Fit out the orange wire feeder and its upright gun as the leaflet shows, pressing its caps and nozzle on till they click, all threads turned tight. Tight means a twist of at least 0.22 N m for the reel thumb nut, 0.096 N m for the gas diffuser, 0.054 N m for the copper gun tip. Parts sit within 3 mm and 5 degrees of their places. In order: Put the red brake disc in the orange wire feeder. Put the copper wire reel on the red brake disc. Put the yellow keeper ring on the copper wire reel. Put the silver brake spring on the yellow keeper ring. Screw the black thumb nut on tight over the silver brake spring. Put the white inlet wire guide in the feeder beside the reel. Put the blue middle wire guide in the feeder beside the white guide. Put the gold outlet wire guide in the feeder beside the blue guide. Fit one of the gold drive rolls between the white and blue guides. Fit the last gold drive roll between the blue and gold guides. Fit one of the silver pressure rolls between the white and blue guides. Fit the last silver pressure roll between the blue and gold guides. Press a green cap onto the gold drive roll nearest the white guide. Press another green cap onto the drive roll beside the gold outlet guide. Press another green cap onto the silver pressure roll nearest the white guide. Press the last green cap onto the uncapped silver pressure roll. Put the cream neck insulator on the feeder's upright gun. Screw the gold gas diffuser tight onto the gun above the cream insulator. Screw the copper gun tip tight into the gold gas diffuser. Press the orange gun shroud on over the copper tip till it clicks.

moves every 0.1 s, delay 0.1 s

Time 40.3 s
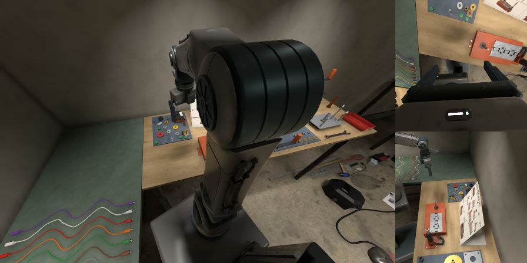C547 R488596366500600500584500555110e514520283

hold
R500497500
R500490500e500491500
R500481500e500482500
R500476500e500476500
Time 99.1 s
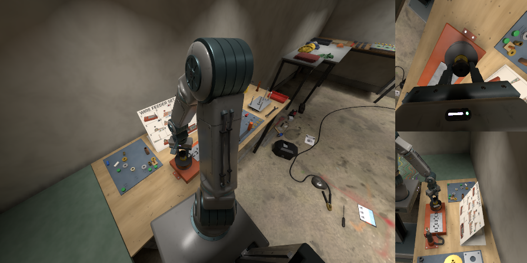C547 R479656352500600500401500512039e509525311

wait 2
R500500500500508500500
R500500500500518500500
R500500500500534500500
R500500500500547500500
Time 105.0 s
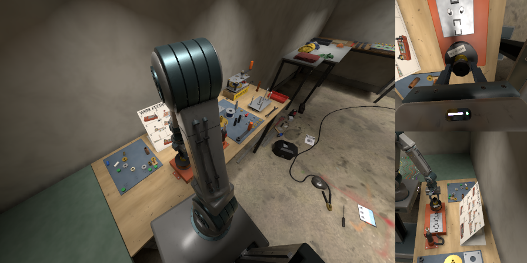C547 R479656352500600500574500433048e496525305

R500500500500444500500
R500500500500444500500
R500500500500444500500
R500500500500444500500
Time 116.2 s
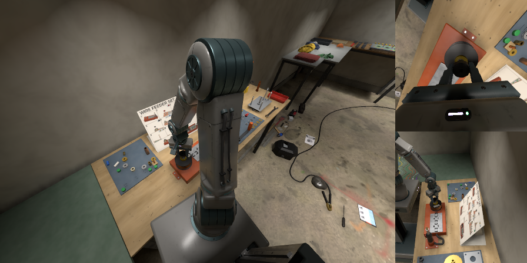C547 R479657352500600500401500513037e509525313

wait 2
R500499500500508500500
R500498500500518500500
R500498500500534500500
R500498500501547500500
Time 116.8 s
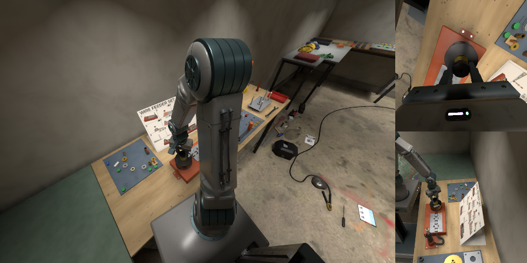C547 R479657352500600500404500529037e509525312

R500498500501555500500
R500498500500556500500
R500498500500556500500
R500498500500556500500
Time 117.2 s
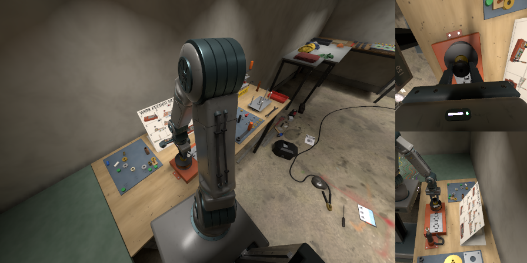C547 R479657352500600500450500586037e506525311

R500498500500557500500
R500498500500557500500
R500499500500556500500
R500499500500556500500
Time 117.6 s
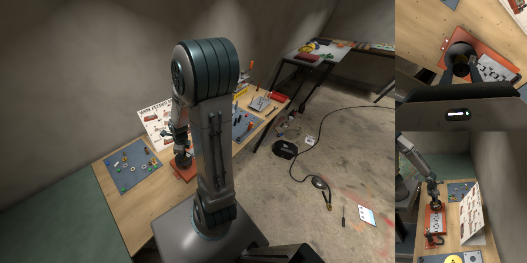C547 R479657352500600500526500597037e503525309

R500499500500556500500
R500499499500556500500
R500499499500556500500
R500499499500556500500
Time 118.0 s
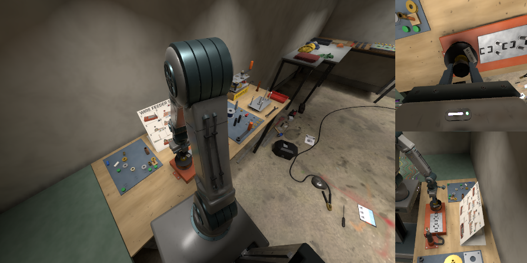C547 R479657352500600500586500551037e501525308

R500499499500556500500
R500499499500556500500
R500499499500557500500
R500499499500556500500
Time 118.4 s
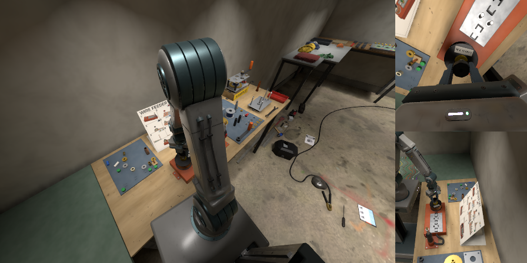C547 R479657352500600500597500476037e498525307

R500499499500556500500
R500499499500556500500
R500499500500556500500
R500499500500556500500
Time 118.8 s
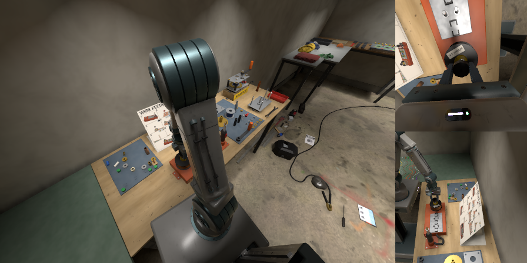C547 R479657352500600500552500414036e495525305

R500499500500556500500
R500499500500557500500
R500499500500557500500
R500499500500556500500
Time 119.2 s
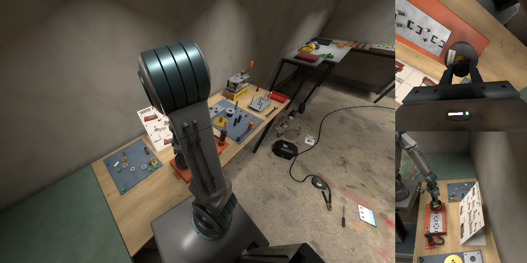C547 R479657352500600500476500403036e491525304

R500499500500556500500
R500499500500552500500
R500499500500534500500
R500499500500514500500
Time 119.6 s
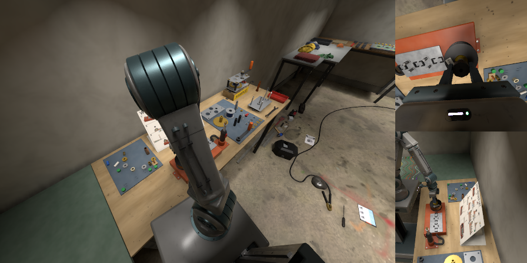C547 R479657352500600500417500444036e487526302

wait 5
R500498500
hold
hold
R500498500500500500511
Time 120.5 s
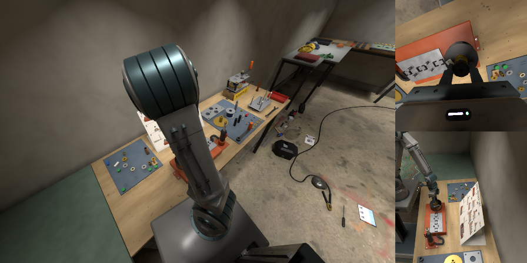C547 R479657352500600500414500449036e487526302

hold
R500499499
hold
R500500500500496500500
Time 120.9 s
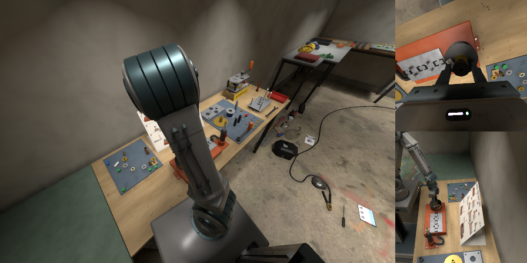C547 R479656352500600500414500449047e487526302

R500499500500489500500
R500499500500475500500
R500500500500459500500
R501500500500448500500
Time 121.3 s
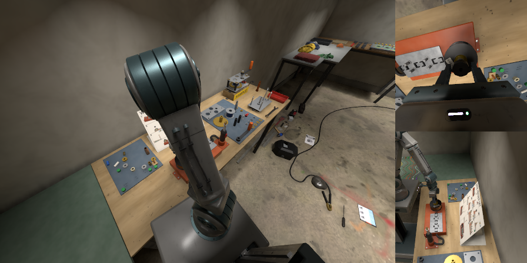C547 R479656352500600500424500435047e488526302

R501500500500444500500
R500500500500444500500
R500500500500444500500
R500500500500444500500
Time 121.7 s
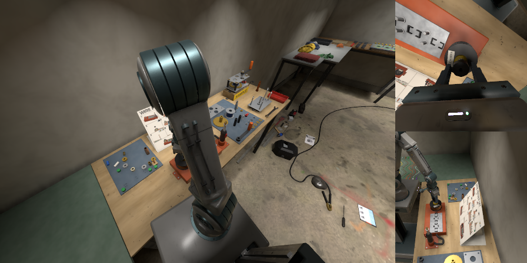C547 R479656352500600500488500401047e492525304

R501500500500443500500
R500500500500443500500
R500500500499444500500
R500500500499444500500
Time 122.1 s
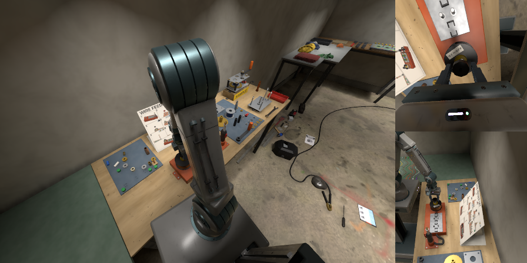C547 R479656352500600500562500421047e495525305

R500499500500444500500
R500499500500443500500
R500500500500443500500
R500500501500443500500
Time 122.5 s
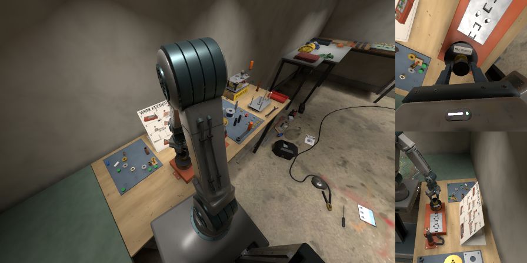C547 R479656352500600500599500488047e498525306

R500500500500444500500
R500500500500444500500
R500500500500444500500
R500500500500443500500
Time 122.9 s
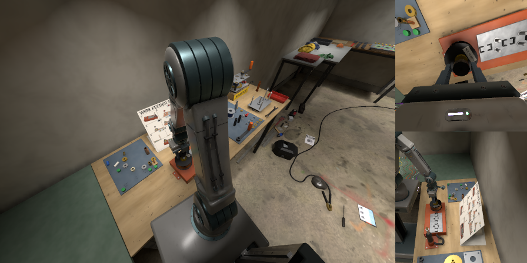C547 R479656352500600500579500562047e501525308

R500500500500443500500
R500500500500444500500
R500500500500444500500
R500500500500443500500
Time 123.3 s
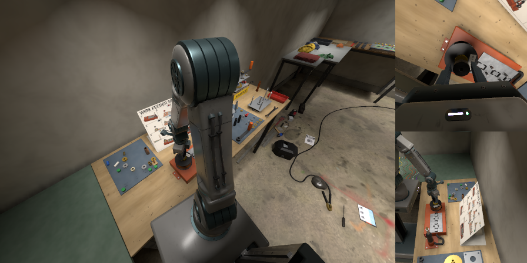C547 R479656352500600500511500599047e503525309

R501500500500443500500
R501500500500444500500
R500500500500444500500
R500500500500443500500
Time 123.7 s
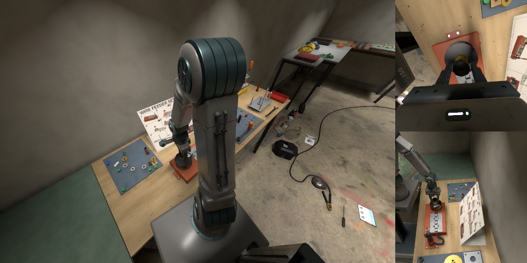C547 R479656352500600500438500578047e506525310

R500500500500443500500
R500500500500444500500
R500500500500444500500
R500500500500455500500
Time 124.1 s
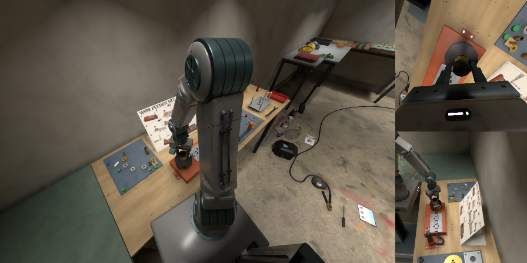C547 R479656352500600500401500511047e509525312

R500500500500476500500
hold
R500500500
R500500500500501500495
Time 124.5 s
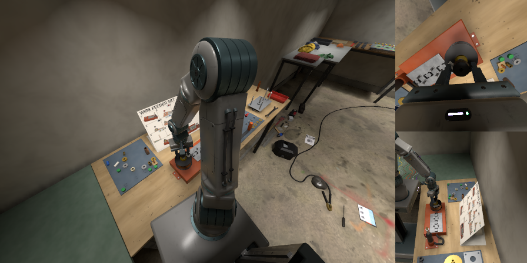C547 R479656352500600500405500470047e511525313

hold
R500500500500500500495
hold
R500500500500500500495
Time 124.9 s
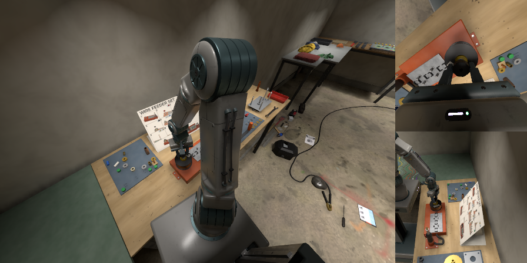C547 R479656352500600500404500471039e511525313

hold
R500500500500500500495
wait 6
R500501500500508500500
R500502500500518500500
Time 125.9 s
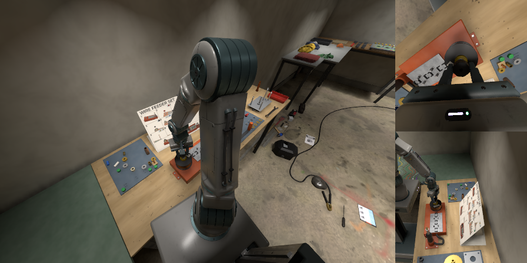C547 R479656352500600500404500471038e511525313

R500502500500534500500
R500502500500548500500
R500502500500556500500
R500502500500558500500
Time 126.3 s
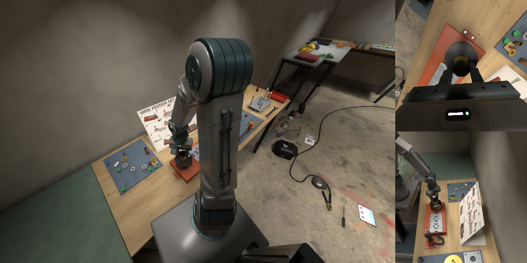C547 R479656352500600500402500522038e509525312

R501502500500558500500
R501502500500558500500
R501502500500558500500
R501502500500558500500
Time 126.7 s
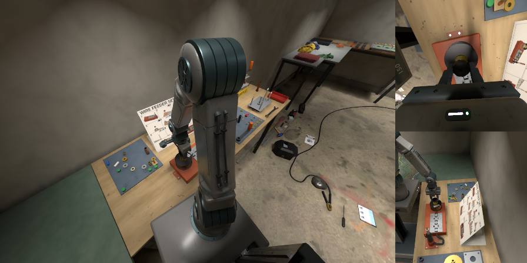C547 R479656352500600500447500585038e506525310

R501502500500559500500
R501502500500559500500
R501502500500558500500
R501502500500558500500
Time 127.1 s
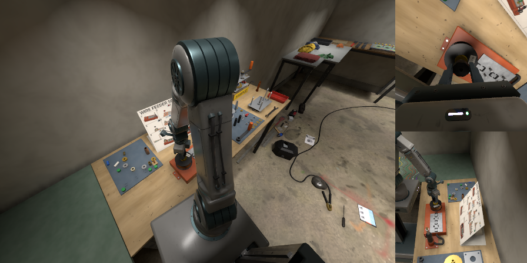C547 R479657352500600500525500597038e503525309

R501502499500558500500
R501502499500558500500
R501502499500558500500
R501502499500558500500
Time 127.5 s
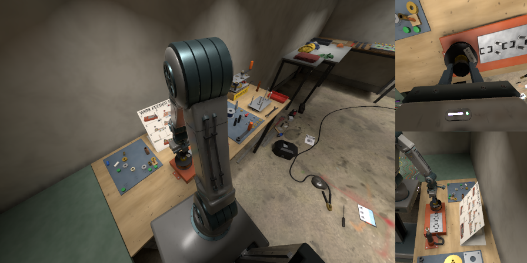C547 R479657352500600500586500550038e500525308

R500502499500559500500
R500502499500559500500
R500502499500558500500
R500502499500556500500
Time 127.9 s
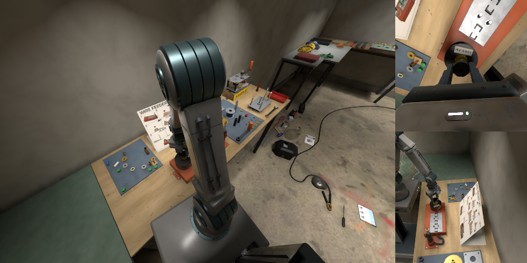C547 R479657352500600500596500473038e497525306

R500502499500544500500
R500502499500530500500
R500502499500522500500
R500502499500521500500
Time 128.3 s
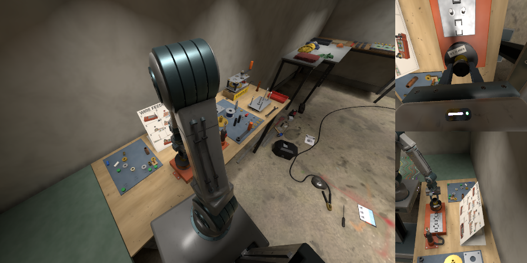C547 R479657352500600500568500427038e495525305

R500502499500521500500
R500502499500520500500
R500502499500520500500
R500502499500520500500
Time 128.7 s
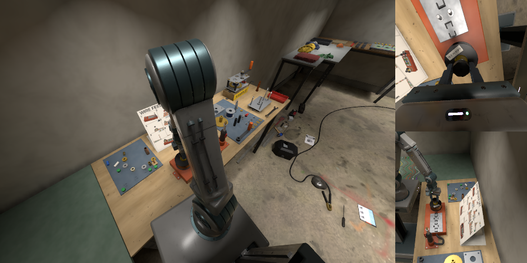C547 R479657352500600500545500411038e494525305

R500502499500516500500
R500500500500500500500
hold
hold
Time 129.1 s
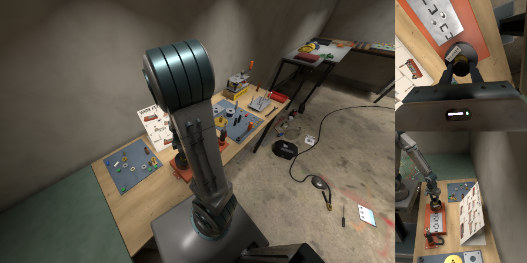C547 R479657352500600500535500406038e493525304

R500500500500499500504
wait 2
R500500500500501500500
R500500500500503500500
R500500500500505500500
R500500500500506500500
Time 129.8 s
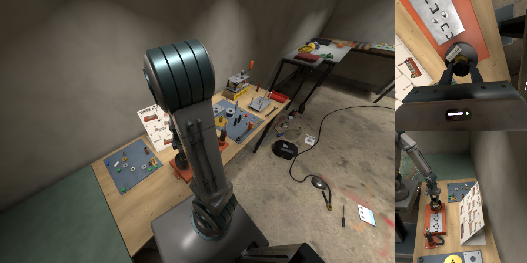C547 R479657352500600500535500406038e493525304

R500500500500506500500
R500500500500507500500
hold
hold
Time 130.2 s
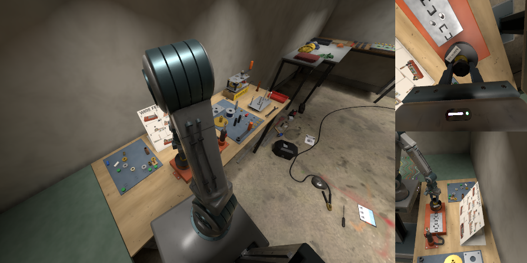C547 R479657352500600500529500404038e493525304

R500500500500502500500
hold
hold
R500500500500502500510
R500500500500502500509
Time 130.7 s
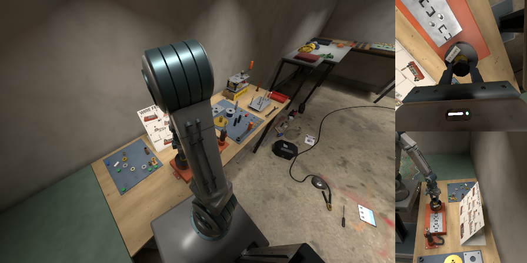C547 R479657352500600500527500404039e493525304

hold
hold
R500498500
R500493500
R498486500500499500500
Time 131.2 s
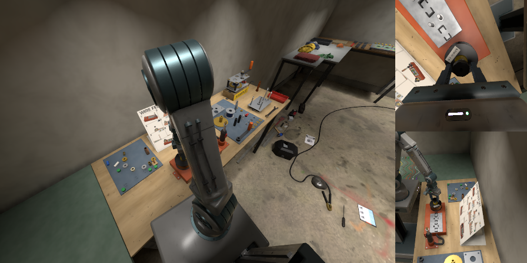C547 R479657352500600500526500403047e493525304

R490481500500496500500
R481481501500493500500
R471488502500488500500
R466494502500483500500
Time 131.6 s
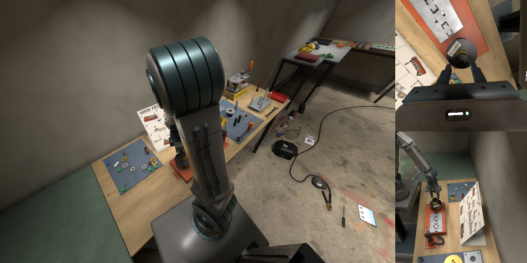C547 R475650352500600500530500405047e496523300

R464499501500480500500
R466502501500480500500
R468504501500480500500
R469504502500480500500
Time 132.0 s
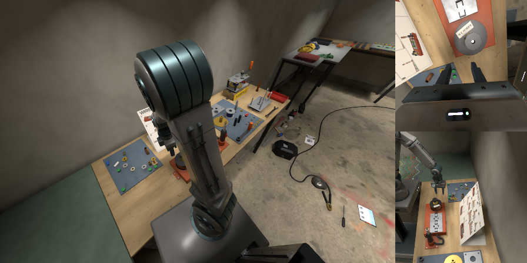C547 R462649353501600500553500415047e491525301

R470504502500480501500
R472504501500480501500
R473504501500480500500
R473504501500480500497
